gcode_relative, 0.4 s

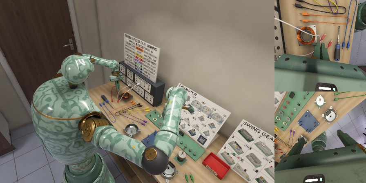R 401 -401 311, 0 1 -100, -47 -88 -1, 110. L 501 260 130, -5 -33 -94, -98 20 -1, 3. Base. Camera -72 -697 932, 51 61 -60, 79 -62 4

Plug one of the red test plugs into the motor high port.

T2 G91 G1 X-11.3 Y-14.4 Z-48.2 A4.3 B-0.7 C-22.1 S21.5
M100 (base) -0.1 0.0 0.0
